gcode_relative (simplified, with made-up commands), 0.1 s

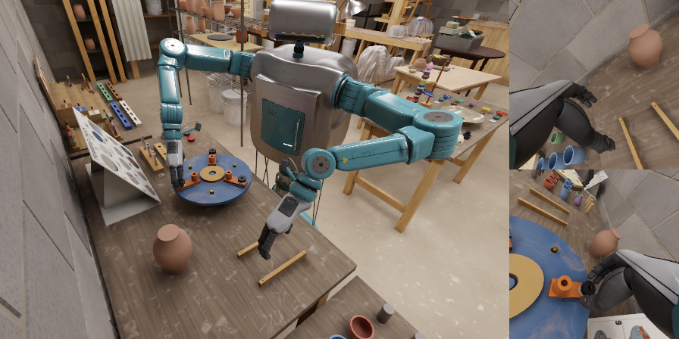R 544 -124 125, -1 -1 -100, 69 73 -1, 35, tips 15 22 125, 23 72 126, 6 72 125. L 557 302 171, 0 -1 -100, -100 0 0, 78, tips 15 0 124, 24 -93 125, 6 -93 125. Base. Camera 910 509 706, -61 -50 -61, -65 76 3

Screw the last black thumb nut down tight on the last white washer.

T1 G91 G1 X0.0 Y0.0 Z0.0 A0.1 B0.0 C6.0 S35.5
T2 G91 G1 X0.0 Y0.0 Z0.0 A0.0 B0.0 C0.0 S78.4
